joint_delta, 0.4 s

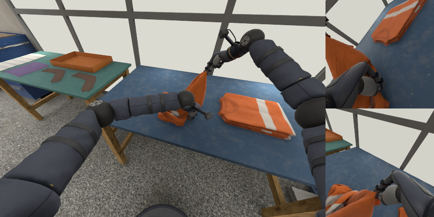R joints 89 32 -64 58 80 -67 31, 740 -191 1042, 0 42 -91, 100 0 0, 0, tips 15 38 125, 25 48 125, 6 48 126, -10 43 56, -22 42 51. L joints 77 6 -85 82 50 -65 41, 571 -120 844, 5 6 -100, -78 63 0, 0, tips 13 -42 124, 22 -44 123, 7 -54 125, -10 -42 56, -22 -42 51. Torso joints 606. Base. Head 4 43. Camera 133 6 1322, 73 5 -69, 7 -100 0

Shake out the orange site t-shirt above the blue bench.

R499501500502499501501500t505536481i493484492m497482489r500500500l501499501 L544512518571509409594500t507467483i497512494m499516491r500500500l500500500 T501 B500500500
